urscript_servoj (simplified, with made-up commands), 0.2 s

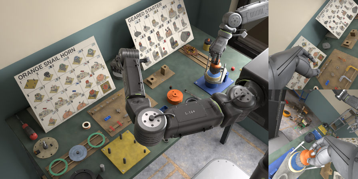R joints 99 61 -110 123 115 -52 -51, 375 -138 181, 0 -2 -100, -18 98 -2, 19, tips 12 23 105, 21 54 105, 6 54 105, -9 36 47, -18 35 43. L joints 100 74 -94 107 81 -60 22, 534 323 271, 0 0 -100, -97 26 0, 14, tips 13 -21 104, 13 -58 106, 5 -37 62, -8 -34 55, -18 -33 49. Torso joints 767. Base. Camera -176 865 1164, 51 -43 -74, -66 -75 -1
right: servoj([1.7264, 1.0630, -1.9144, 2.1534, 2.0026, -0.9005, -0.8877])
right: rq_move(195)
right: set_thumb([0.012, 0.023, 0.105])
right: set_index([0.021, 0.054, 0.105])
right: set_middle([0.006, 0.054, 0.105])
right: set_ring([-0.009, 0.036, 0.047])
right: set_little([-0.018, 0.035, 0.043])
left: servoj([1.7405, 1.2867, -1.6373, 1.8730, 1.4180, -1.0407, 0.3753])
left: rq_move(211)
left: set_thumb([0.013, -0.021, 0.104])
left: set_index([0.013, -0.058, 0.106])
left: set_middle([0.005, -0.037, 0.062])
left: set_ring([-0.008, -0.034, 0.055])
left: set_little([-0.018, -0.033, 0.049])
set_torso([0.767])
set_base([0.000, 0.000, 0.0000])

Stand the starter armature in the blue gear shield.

right: servoj([1.7170, 1.0621, -1.9168, 2.1527, 1.9940, -0.8927, -0.8890])
right: rq_move(243)
right: set_thumb([0.016, 0.047, 0.096])
right: set_index([0.018, 0.042, 0.101])
right: set_middle([0.004, 0.043, 0.100])
left: servoj([1.7403, 1.2880, -1.6374, 1.8743, 1.4176, -1.0401, 0.3754])
left: rq_move(210)
left: set_thumb([0.013, -0.021, 0.105])
set_base([0.000, 0.000, 0.0005])
